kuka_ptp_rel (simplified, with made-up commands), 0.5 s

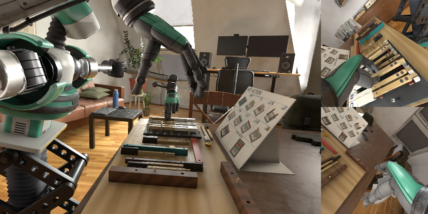R joints 119 98 -70 123 -88 88 -154, 418 -384 304, 1 0 -100, 100 -1 1, 96, tips 15 -12 123, 21 106 124, 4 106 125, -13 107 122, -28 104 102. L joints 106 57 -104 67 135 -82 -96, 549 319 69, -1 -4 -100, 15 99 -4, 8, tips 16 -35 124, 24 -58 126, 7 -59 125, -10 -43 56, -22 -42 51. Torso joints 165. Base. Camera 350 -788 352, 14 97 -20, 99 -13 5

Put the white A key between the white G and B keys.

R: PTP_REL {A1 -0.04, A2 0.00, A3 -0.04, A4 0.00, A5 -0.03, A6 -0.05, A7 0.00}
L: PTP_REL {A1 0.93, A2 -0.10, A3 -2.50, A4 0.00, A5 1.35, A6 1.27, A7 -0.54}
L: GRIP(0.0)
